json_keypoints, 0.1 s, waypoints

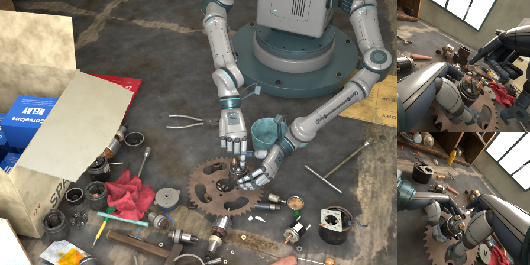R 745 57 162, 8 7 -99, 85 51 10, 65, tips 15 -10 122, 16 104 118, 6 36 87, -9 32 78, -19 32 70. L 761 72 104, 35 -85 -39, -92 -38 0, 87, tips 15 4 121, 21 -97 121, 5 -97 123, -13 -98 119, -28 -94 102. Camera 1613 375 1154, -63 -33 -70, -44 90 -3
{"right": {"points": [735.6, 48.8, 280.9, 709.0, 35.3, 157.2, 781.2, 78.9, 166.0], "thumb": [14.8, -9.8, 121.8], "index": [15.9, 103.8, 118.3], "middle": [6.4, 36.2, 86.7], "ring": [-9.1, 31.8, 78.1], "little": [-18.6, 32.0, 70.4]}, "left": {"points": [718.2, 173.6, 151.2, 711.4, 51.2, 104.0, 809.8, 92.1, 104.2], "thumb": [15.4, 4.1, 121.3], "index": [21.4, -97.4, 120.8], "middle": [4.5, -97.4, 122.7], "ring": [-12.8, -97.5, 119.4], "little": [-28.0, -94.4, 102.1]}}

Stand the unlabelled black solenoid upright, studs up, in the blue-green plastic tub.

{"right": {"points": [737.1, 50.6, 284.2, 710.0, 37.1, 160.4, 784.3, 79.3, 169.3], "thumb": [14.7, -9.8, 121.5], "index": [15.8, 103.8, 118.3], "middle": [6.3, 36.1, 86.8], "ring": [-8.3, 31.2, 77.5], "little": [-18.1, 32.2, 70.7]}, "left": {"points": [718.1, 173.5, 151.1, 711.7, 51.2, 104.2, 809.4, 91.9, 103.9], "thumb": [15.4, 3.5, 121.8], "index": [21.3, -97.4, 120.6], "middle": [4.6, -98.6, 122.6], "ring": [-12.8, -98.8, 119.2], "little": [-28.2, -97.0, 100.8]}}
